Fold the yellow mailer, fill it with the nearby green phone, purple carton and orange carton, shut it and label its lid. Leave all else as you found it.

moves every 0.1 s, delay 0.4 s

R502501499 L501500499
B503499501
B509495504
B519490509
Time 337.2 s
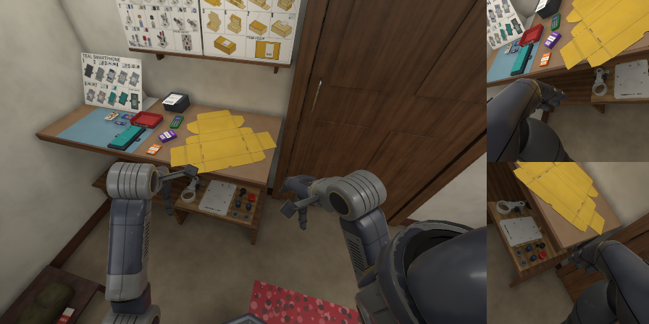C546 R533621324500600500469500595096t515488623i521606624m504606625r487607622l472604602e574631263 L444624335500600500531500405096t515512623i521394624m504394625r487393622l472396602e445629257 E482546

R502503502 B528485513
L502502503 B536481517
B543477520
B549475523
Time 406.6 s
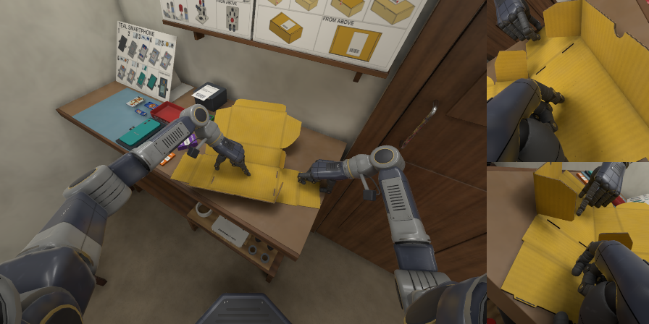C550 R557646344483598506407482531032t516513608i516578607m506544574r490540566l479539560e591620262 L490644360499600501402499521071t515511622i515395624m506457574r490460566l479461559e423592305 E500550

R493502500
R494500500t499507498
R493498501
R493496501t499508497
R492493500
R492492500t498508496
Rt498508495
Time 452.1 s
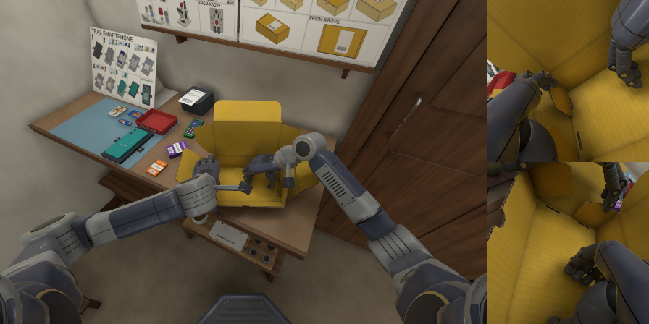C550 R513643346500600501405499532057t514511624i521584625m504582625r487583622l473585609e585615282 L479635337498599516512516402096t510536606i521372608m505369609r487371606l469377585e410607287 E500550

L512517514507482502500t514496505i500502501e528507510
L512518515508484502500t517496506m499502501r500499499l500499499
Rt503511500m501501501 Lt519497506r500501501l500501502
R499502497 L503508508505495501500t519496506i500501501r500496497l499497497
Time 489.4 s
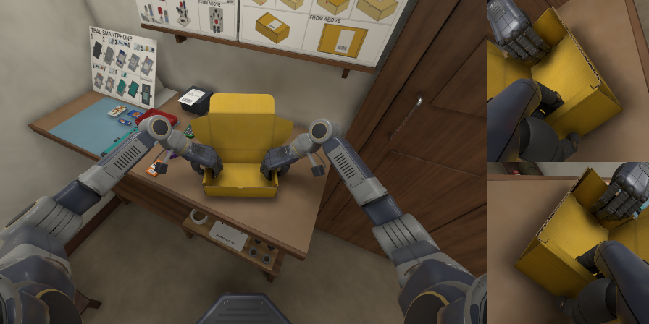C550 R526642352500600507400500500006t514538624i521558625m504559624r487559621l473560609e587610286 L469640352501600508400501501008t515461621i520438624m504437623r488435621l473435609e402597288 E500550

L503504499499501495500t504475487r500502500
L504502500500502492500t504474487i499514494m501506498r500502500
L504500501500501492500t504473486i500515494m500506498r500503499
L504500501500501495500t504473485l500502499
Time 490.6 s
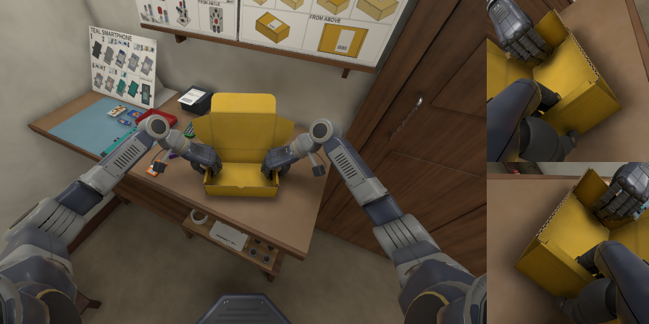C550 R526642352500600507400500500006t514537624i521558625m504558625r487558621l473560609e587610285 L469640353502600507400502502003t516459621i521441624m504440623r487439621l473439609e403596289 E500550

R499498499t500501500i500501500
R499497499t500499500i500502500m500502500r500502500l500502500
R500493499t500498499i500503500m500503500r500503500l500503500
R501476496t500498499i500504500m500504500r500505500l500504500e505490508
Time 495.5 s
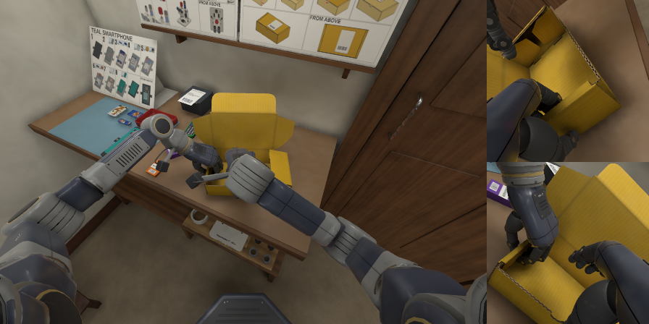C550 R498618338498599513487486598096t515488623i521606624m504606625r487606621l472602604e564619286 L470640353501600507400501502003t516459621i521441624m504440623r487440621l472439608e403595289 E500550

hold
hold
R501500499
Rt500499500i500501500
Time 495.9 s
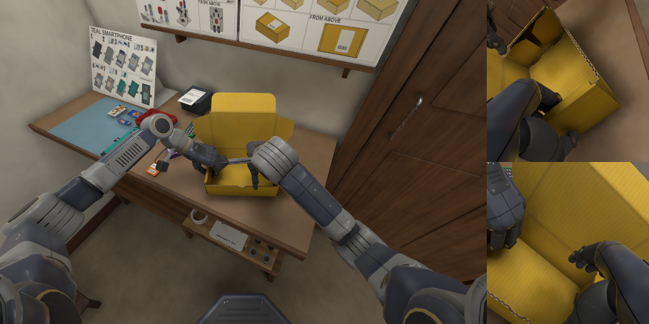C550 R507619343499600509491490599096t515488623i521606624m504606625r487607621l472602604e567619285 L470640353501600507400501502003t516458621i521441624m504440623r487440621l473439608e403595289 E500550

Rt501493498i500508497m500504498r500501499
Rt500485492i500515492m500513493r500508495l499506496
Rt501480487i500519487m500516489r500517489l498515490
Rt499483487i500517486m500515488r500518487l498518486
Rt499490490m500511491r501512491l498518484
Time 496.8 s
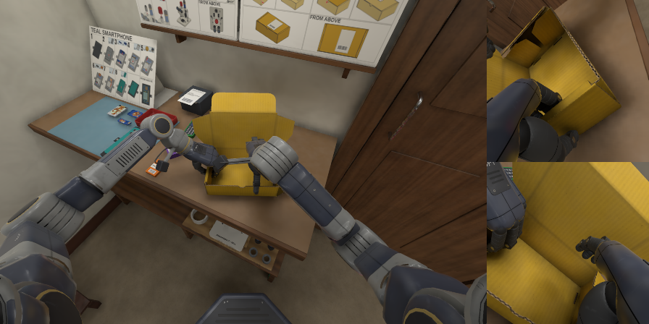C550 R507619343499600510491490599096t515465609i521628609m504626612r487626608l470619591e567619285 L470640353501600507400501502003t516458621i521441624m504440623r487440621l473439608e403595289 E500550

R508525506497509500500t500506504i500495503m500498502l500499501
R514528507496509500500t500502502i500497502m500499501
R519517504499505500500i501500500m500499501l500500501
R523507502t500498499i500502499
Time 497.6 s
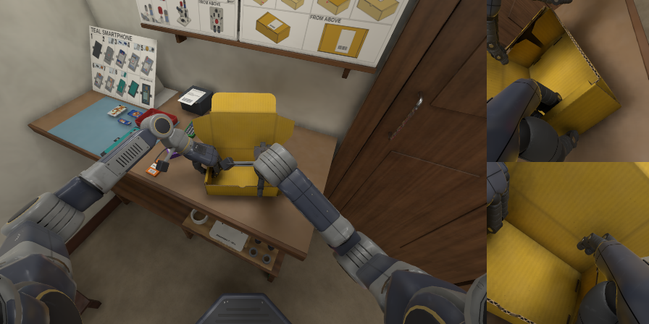C550 R514629345500600506502494600096t516466609i521628609m504629610r488629606l470624585e569623278 L470640353501600507400501502003t516458621i521441624m504440623r487440621l473439608e403595289 E500550

Re505498500
R503501500500500500500
hold
hold
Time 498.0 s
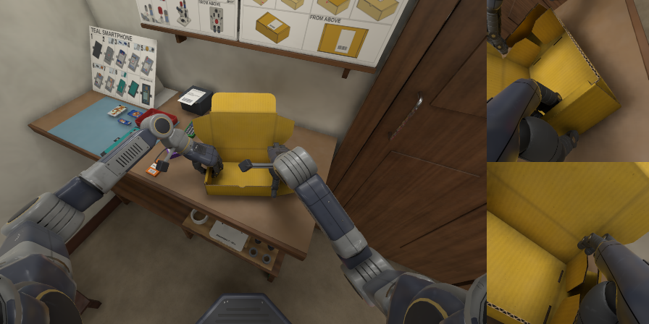C550 R523629346500600508502492600096t516466608i521628609m504628610r488629606l470623586e571626272 L470640353501600507400501502003t516458621i521441624m504440623r487440621l473439608e403595289 E500550

hold
R502506499499500500500
R503511498
R500511496501503500500
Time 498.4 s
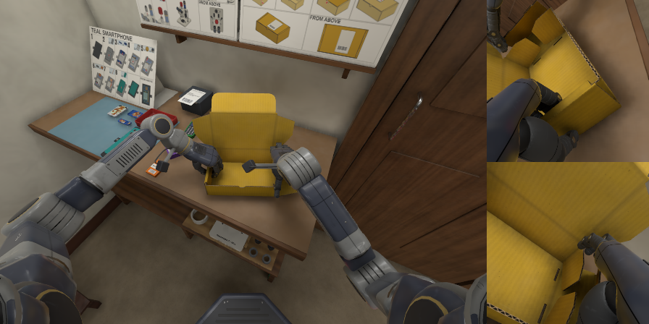C550 R525630346500600509502491600096t516466608i521628609m504628610r488629606l470624585e572626271 L470641353501600507400501502003t516458621i521441624m504440623r487440621l473439608e403596289 E500550

R495510495503506500500
R491510496504508500500
R491510497504509500500m500495503
R495508498502506500500
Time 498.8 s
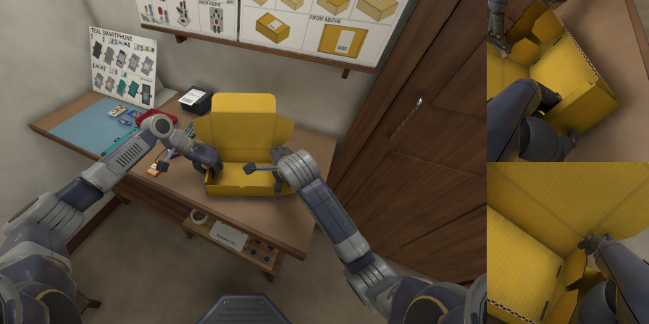C550 R525632345501600509504491599096t516466608i521628609m504630609r488629606l470624585e571627268 L470641353501600507400501502003t516458621i521441624m504440623r487440621l473439608e403596289 E500550

Rm500493504
Rm501492505
Rm501491505
Rm501490506r499499500 Lt504474487i499514495m500505498
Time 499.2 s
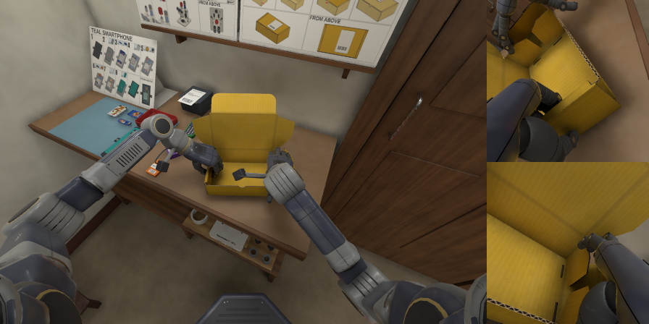C550 R522635345503599517515483597096t515466608i521628609m504633607r488629606l470624585e568629265 L470641353501600507400501502003t516458621i521441624m504440623r487440621l472439608e403596289 E500550

Rm500489506 Lt502481492i499510497m500503499r501502500
Rm500489506 Lt501487495i500507498m500501500r501501500l500499501
Rm500489505 Lt501491496i500505498m500501500
Rm500489505 Lt501493498i500504499m501500500r500501500
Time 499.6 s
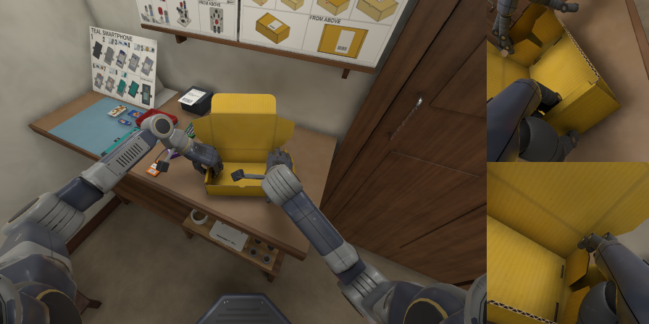C550 R522635345503598517515483597096t515466608i521628609m504632608r488629606l470624585e568629265 L470641353501600507400501502003t516458621i521440624m504440623r487440621l472439608e403596289 E500550

Rm501490505 Lt501495498i500503499
Rr499501500 Lt501496499i500502500m500499500
R500506497 Lt501496499i500501500
R498508496498502501500l501499501
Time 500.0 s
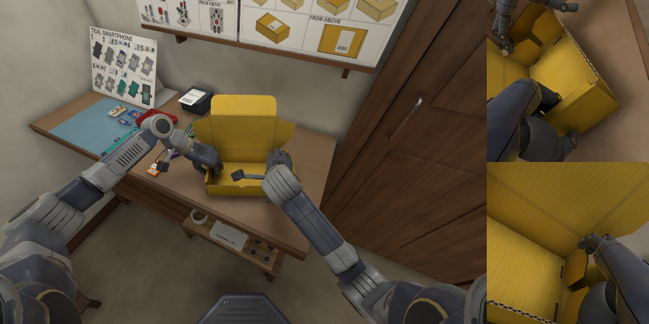C550 R522634345503598518515482597096t516466608i521628609m504629609r488628606l470624585e568629265 L470641353501600507400501502005t515460621i521440624m504439624r488439621l472438609e403596289 E500550

R496510496499505501500 Ll500501500
R494511498500508500500m500490505 Lr499500500
R494512500501509500500
R494513501502510499500m500488506 Lt501496499l500501500
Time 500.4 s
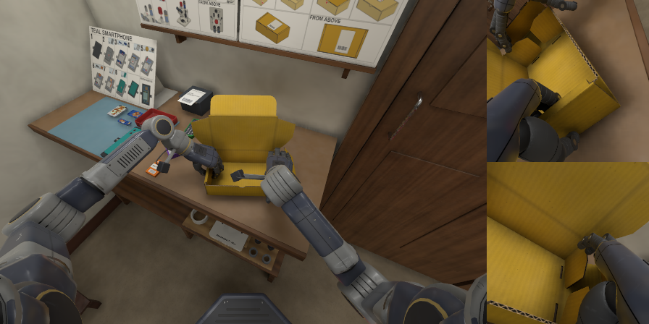C550 R521635345503598519517481597096t516465608i521628609m504629609r487629606l470624585e568629264 L470642353500600507400500502007t516461622i521440624m504438624r488440621l473438609e403596289 E500550

R495513501502509499500 Lr501500500
R497511501500506500500m500487506
R499510499498502501500
Rt503501501 Lr500501500
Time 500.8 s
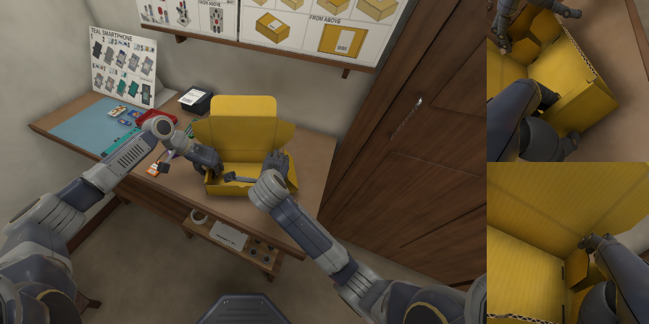C550 R519637346508597525529474592096t515465608i521628609m504630609r488629606l470624585e565629266 L470642353500600507400500502007t515461622i521440624m504438624r487439621l473439609e403596289 E500550

R500509499m499487506r501500500l500501500
Rt504502501
hold
Rt504502502
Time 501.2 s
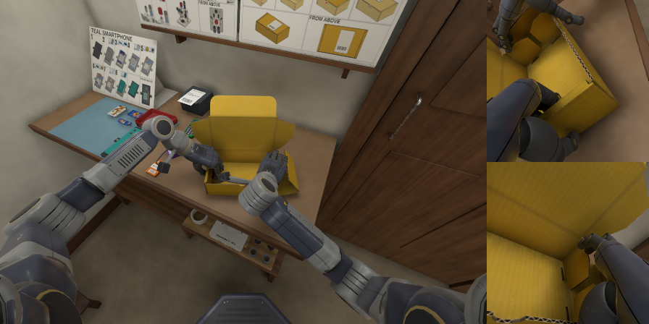C550 R518637346509596527532471590096t513465607i521628609m505629609r487629606l470623586e564629267 L470642353500600507400500502007t515461622i521440624m504438624r488439621l473440609e403596289 E500550

hold
Rm500487506
R500510499497502501500
R499510500497503501500
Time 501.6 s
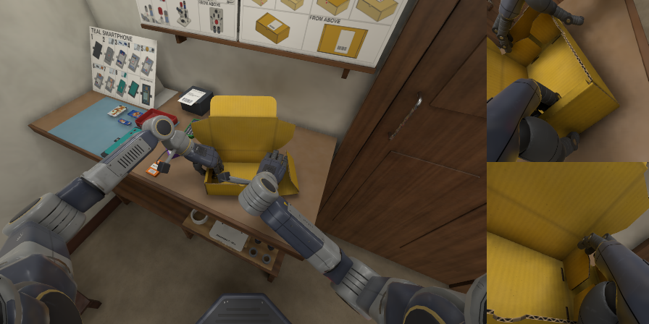C550 R518637347510596527532471590096t514465607i521628609m504629610r488629606l470622587e564629267 L470642353500600507400500502007t515461622i521440624m504438624r488439622l473440609e403596289 E500550

R499510500497503501500t504501501
R499511501497504501500m499487506
hold
hold
R500510500m499487506
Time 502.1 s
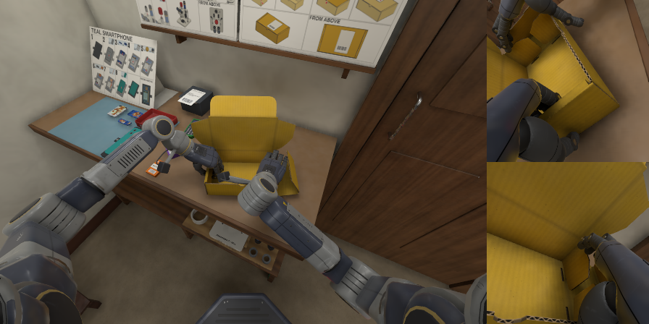C550 R518637347510596528534471589096t514466608i521628609m505629610r488629606l470622587e564629268 L470642353500600507400500502007t515461622i521440624m504438624r488439622l473440609e403596290 E500550

hold
Rt503501500
Lt502485495i500507498m500503500r500502500
Lt504473487i499514495m500507498r500503499l500501500
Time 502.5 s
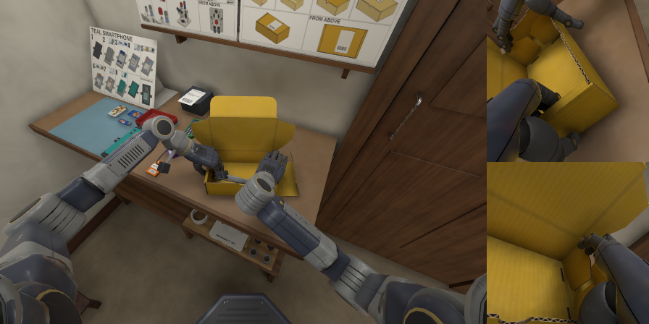C550 R518637347511595528536470588096t515465608i521628609m504628610r488629606l470622587e564629269 L470642353500600507400500502007t515461622i521440624m504438624r488439622l473440609e403596290 E500550

Rm500487506 Lt505468482i499517493m500509497r500505498
Rt504503502 L502501499t505467481i499518492l500503499
hold
Rt504503503 Lt506468481
Rt504503503 Lm501508497
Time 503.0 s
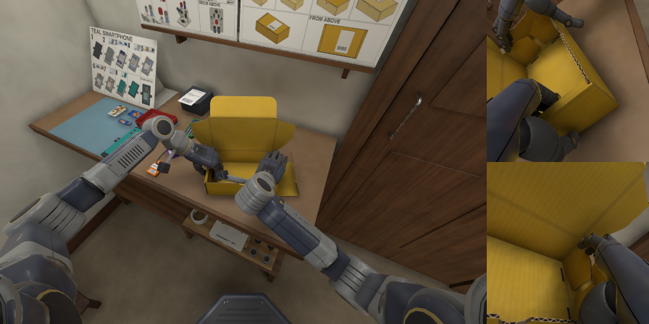C550 R518637347510595528536470588096t515464607i521628609m503628610r488629606l470622587e564629269 L470642353500600507400500502003t515459622i520441624m504440624r487440621l472440610e403596290 E500550

Rt504503503
Rt504503502m501487506
hold
hold
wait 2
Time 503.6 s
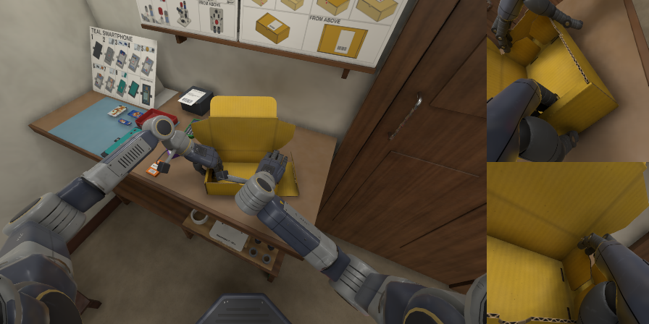C550 R518637347510595528536470588096t515466608i521628609m504628610r488629606l470622587e564629269 L470642353500600507400500503003t515459622i519441624m504440624r487440621l472441609e403596290 E500550

R504504497494494501500t504500500i500502498m500490504r500502498l499503497
R508499494493487501500e509501494
R510494492494485501500t502499499m500491504
R507488489494485502500t499502503i500495505m500492506r500495504l501497504
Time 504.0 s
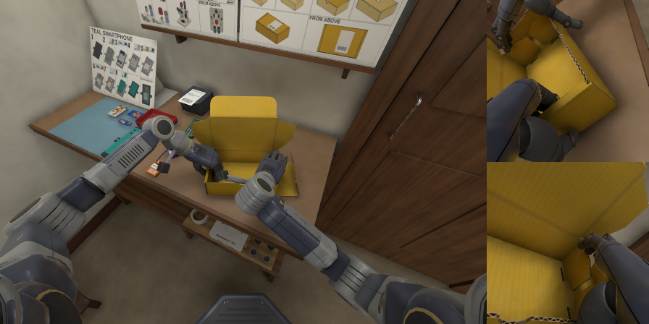C550 R518637347510595528536470588096t515466608i521628609m504628610r488629606l470622587e564629269 L470642353500600507400500503003t515459622i519441624m504440624r487440621l472441609e403596290 E500550

R496481485494484501500t497510508i500488510m500491508r500488510l502491510
R486476481494484501500t497511508i500487510m500492508r500488510l502491510 Li501519492r501504499l500501500
R481475479494485501500t498510506i500486509m500491507r500488509l501489510
R480476480495486500500t499506503i500487508m500489506r500487508l501489509
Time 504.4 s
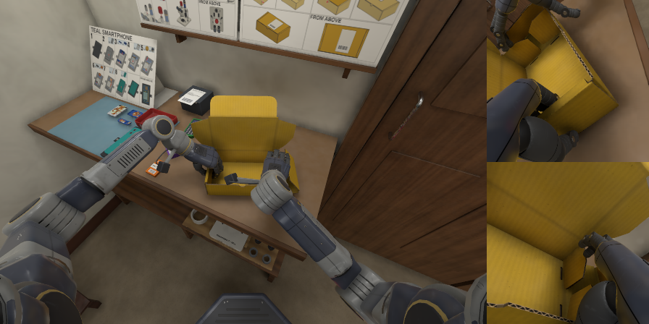C550 R520633343504597522517478596096t519466609i521629608m504620614r488630605l470624584e567630263 L470642353500600507400500503003t515458622i519440624m504440624r487441621l472441609e403596289 E500550

R482483485497488500500t499504502i500488507m500495503r500487506l501489508
R483491489500491501500t500503502i500494503m500496502r500494503l500496503
R484494490502493501500t500504503i500495502m500498501r500496501l500496503
R483495490502493500500t500507504e498495511
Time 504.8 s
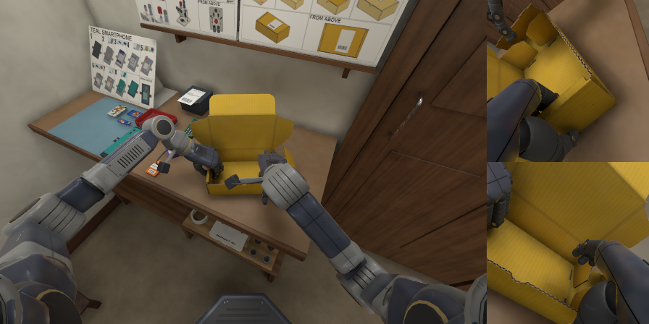C550 R512623335500599515494485599096t516478617i521612621m504610623r488614618l472611598e568626272 L470642353501600507400500503003t516458622i520440624m504440624r488441621l472441609e403596289 E500550

R483495491501493500500t500507504
R485495492501493501500m500499500
R492497495501495501500t500507502i500497501m500498500
Rt500522504i500489502m500493500
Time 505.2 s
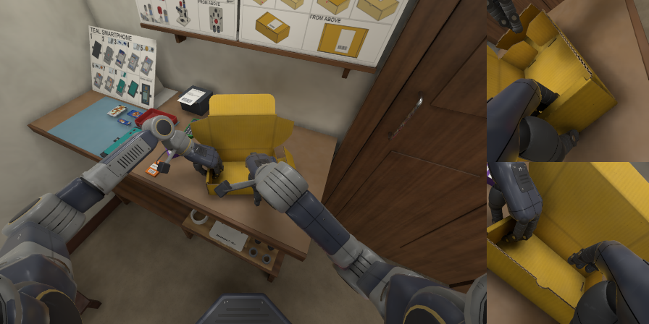C550 R504619330497599516481484597096t515484621i521603625m504605625r488606621l472604603e567624276 L470642353500600507400500503003t516458622i520440624m504440624r488441621l472441609e403596289 E500550

R501500499t500501500i500501500m499500500
Rm500502500
Rt500488497
hold
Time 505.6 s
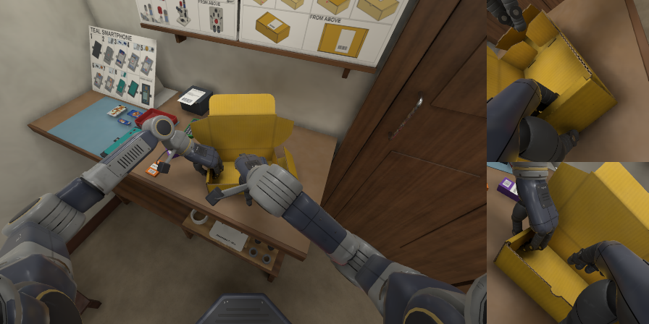C550 R500618328496599516474483595096t515491624i521602626m504604625r488605621l472603603e566624278 L470642353501600507400500502003t516458622i520440624m504440624r488441621l472441609e403596289 E500550

R490503497501500500500t500498500
R469506493503500501500
R455508490505499501500 Lt504468481i500520492
R451509490505498501500
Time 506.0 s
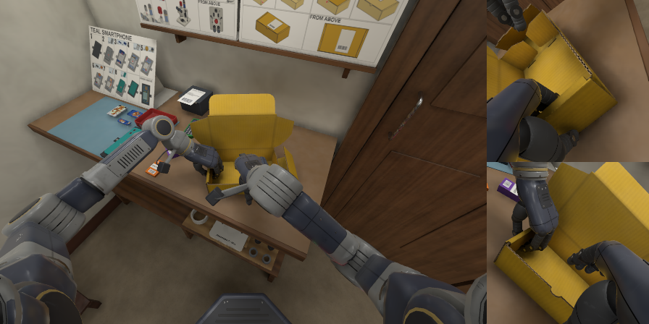C550 R500618328496599516474483595096t515490623i521602625m504604625r488605621l472603603e566624278 L470642353501600507400500502003t516458622i520440624m504440624r488441621l472441609e403596289 E500550

R459514492504499501500e480494511
R474522495
R488527498
R499526499
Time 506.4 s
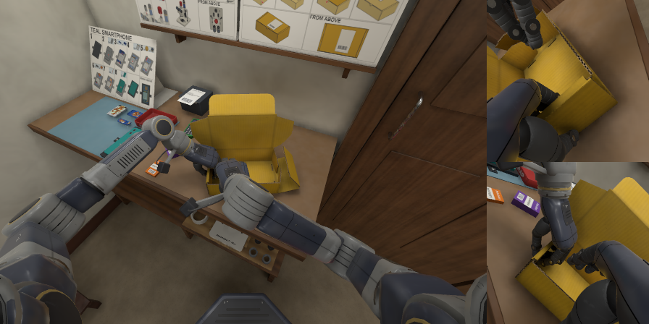C550 R482621325494597522473477594096t515489623i521602625m504604625r488605621l472603603e557622282 L470642353501600507400500502003t517458622i523440625m504440624r488441621l472441609e403596289 E500550

R505524499
R507531499
R507532501495500499500m499494503
Rm499490505 Li496520491m500509496l501500500
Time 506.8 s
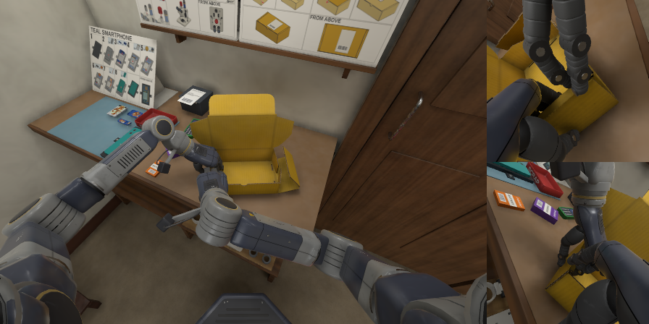C550 R474629325493596526473473593096t515489624i521602625m504607624r488605621l472603603e555624280 L470642353500600507400500502003t517458622i524440625m504440624r488441621l472441609e403596289 E500550

R505524503m499485507
Rm499481508
Rm499478508
Rm500474508 Li499522490
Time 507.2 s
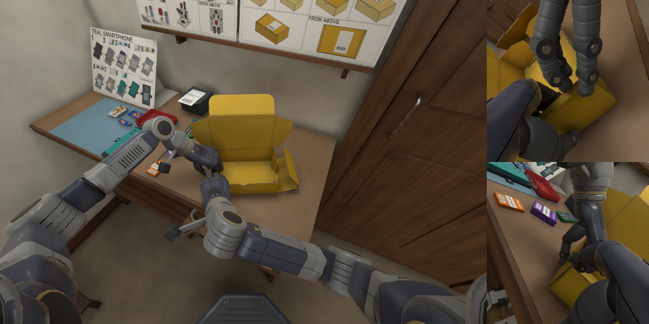C550 R475633325490594532473466590096t515490624i522605624m504619619r488605621l472603603e559628274 L470642354500600507400500502003t516458622i523440625m504440624r488441622l472441609e403596290 E500550

Ri498498500m500470508
Ri497498500m500467508
Rm500463508
Ri497500500m500461507
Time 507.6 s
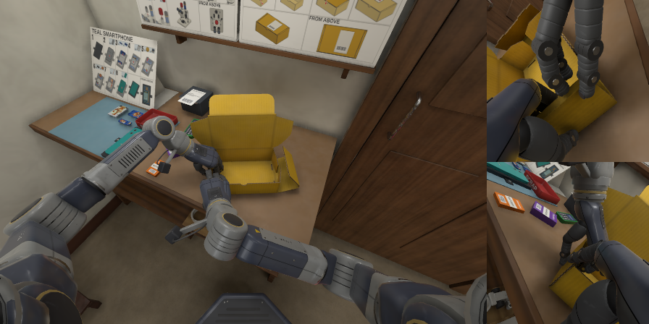C550 R475633325490594533473466590096t515489624i522605625m504620620r488605621l472603603e559628273 L470642354500600507400500502003t515458622i519439625m503440624r488440622l473441609e403596290 E500550

Rm500460506
Ri497502499
Ri497502499m501460505 Ll499501500
Rm501459505
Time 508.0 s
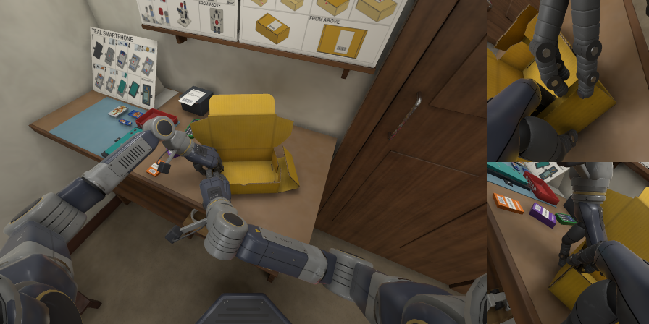C550 R475633326490594534473465590096t515489624i522602626m504618622r488605621l472603603e559628274 L470642354500600507400500503003t515458621i516440624m503440624r488440622l473441609e403596290 E500550

Ri497503499m501459504 Lt504472484i504519492m501508496r500503499
R506524501m501458504 Lt503477489i504516494m501507497l499499500
R506525501i497504498 Lt502482492i502514495m501505498r500502500
R506526500m501458503 Lt501484493i499511496
R507527500i496503499 Lt500487494i500510496m500504498r500501500l501501500
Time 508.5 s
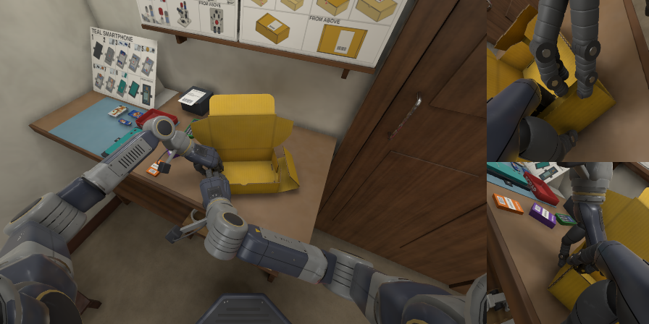C550 R475633326490594534473465590096t515490624i522602625m503617622r488605621l472603603e559628274 L470642354500600507400500503003t515458621i518439625m503440624r487440622l472441609e403596290 E500550

Rm501457503 Lt500488495m500503498r500502500
R507528499m500457502 Lt499489496i500509497
Lt499490496
Ri496502499 Lm500503499r500503499
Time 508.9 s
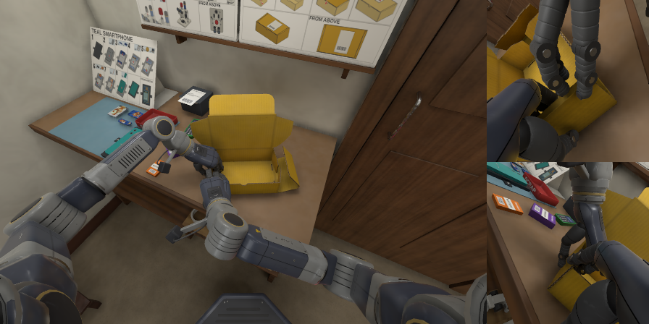C550 R475633326489593535473464589096t515490624i522603625m504616622r488605621l472603603e559628273 L470642354500600507400500502004t516458622i521439625m504439625r487440622l471440609e403596290 E500550

Lt500490496i499508497
hold
Ri496500500 Ll499500500
Ri496499500m501456504 Lt500491497
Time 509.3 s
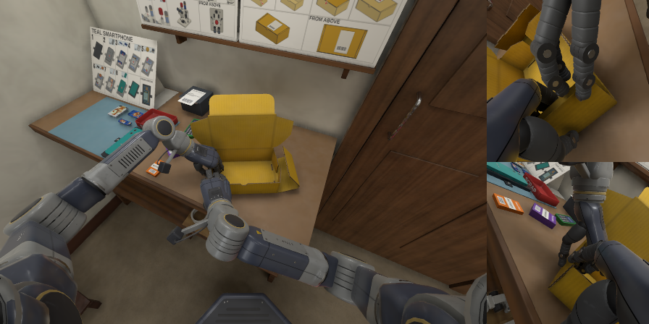C550 R475634326489593535472464589096t515489623i521606624m504618620r488605621l472603603e560628272 L470642354500600507400500502005t515459622i521439625m503439625r487440623l471441609e403596290 E500550

hold
Ri496499500 Lr501502500l501501500
Ri496499500
Ri496498500
R506520500 Lt501484493i500512496m501504498r500502499
R505507500e492490524 Lt503472485i500519493m501508497r500503499
R503493499i496499500m501456503e488485531 Lt504467481i499522491m501510496r500504498
R502482497e485484530 Lt504468480i498522490r501507497
R501481496i500503499m500478500 Lt502480490i499514495m500506498r500504499
R500485497i501504499m500501501 Lt500497499i502503500m500501500r500501500
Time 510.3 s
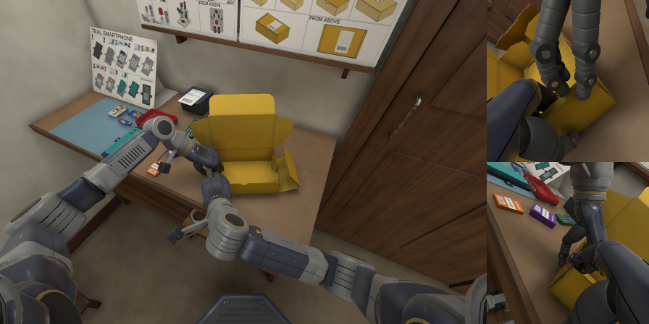C550 R475633326490594533472465590096t515489623i521603625m504616621r488605621l472603603e559627275 L470642353500600507400500502004t515458622i521439625m504439625r487440623l472441610e403596290 E500550

Ri502504499m500516502 Lt501502500i503499500m500498500r500498500l500498500
Ri503503499m500523501 Lt500503500i501498500m500497500r500497500l500497500
Ri502501500m500521500 Lt500503500i501497500m500496500r500495500l500495500
Lt499507501i501495500m500495500r500492500l500492500
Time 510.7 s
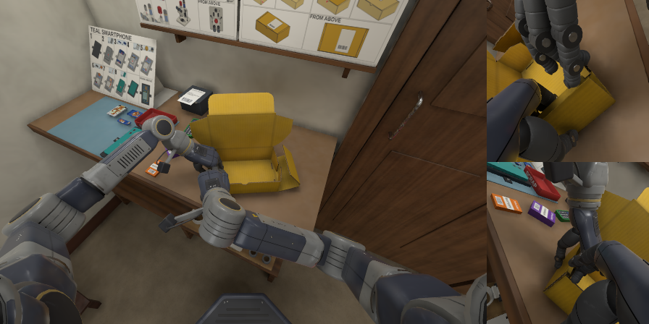C550 R475625325493597525473474593084t515490624i518601626m504576624r488605621l472603603e554622283 L470642353500600507400500502003t516458622i520439625m504440625r487441623l472441610e403596289 E500550

Rm500506499 Lt499510502i500494500m500497500l500492500
Lt499509502i499494500m500498500r500496499
Lt500507501i499495500
Lr500500499
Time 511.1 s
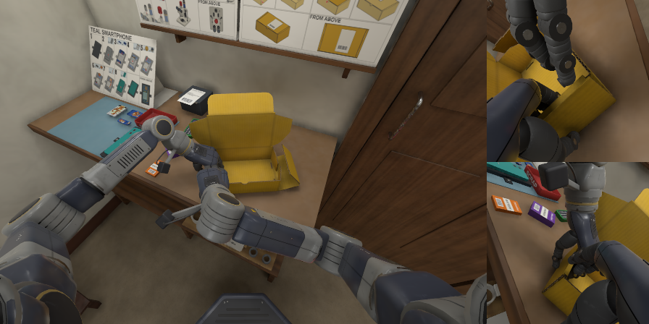C550 R475625324493597523473476593096t515489624i521604625m504601626r488605621l472603603e554622283 L470642353500600507400500502010t516461622i522436625m504436625r487437623l472437610e403596289 E500550

Li499498500
hold
hold
Li500500501
